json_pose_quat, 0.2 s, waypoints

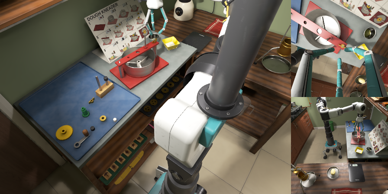R 527 -511 1053, 0 0 -100, -14 -99 0, 40, tips 0 -27 200, 23 14 199, -22 13 199. Base. Camera -73 263 1677, 43 -47 -78, -77 -63 -5
{"arm": {"position": [0.527, -0.511, 1.053], "rotation": [0.002, -0.998, 0.070, -0.001], "gripper": 0.040, "thumb": [0.000, -0.027, 0.200], "index": [0.023, 0.014, 0.199], "middle": [-0.022, 0.013, 0.199]}, "base": [0.000, 0.000, 0.000]}

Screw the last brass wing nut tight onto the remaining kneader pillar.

{"arm": {"position": [0.535, -0.457, 1.067], "rotation": [0.002, -1.000, -0.022, 0.000], "thumb": [0.000, -0.026, 0.200], "index": [0.023, 0.013, 0.199]}}
